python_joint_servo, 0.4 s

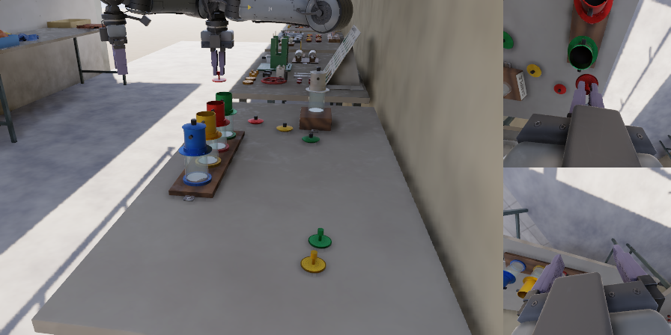R joints 19 -7 -40 82 33 -103 7, 464 5 241, 0 0 -100, 0 -100 0, 94. L joints -17 23 -52 126 3 -98 115, 173 55 218, 0 -1 -100, 89 -46 0, 11. Torso joints 697. Base. Camera 544 1312 469, -33 -85 -41, -93 36 0
right.servo_j([0.328, -0.118, -0.691, 1.429, 0.579, -1.792, 0.124])
right.gripper.move(0.094)
left.servo_j([-0.289, 0.396, -0.914, 2.202, 0.053, -1.713, 2.015])
left.gripper.move(0.011)
torso.move(0.697)
base.move(0.000, 0.000, 0.000)

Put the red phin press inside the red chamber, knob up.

right.servo_j([0.328, -0.118, -0.690, 1.428, 0.578, -1.790, 0.123])
left.servo_j([-0.466, 0.304, -0.529, 2.217, 0.087, -1.663, 1.611])
left.gripper.move(0.007)
torso.move(0.698)
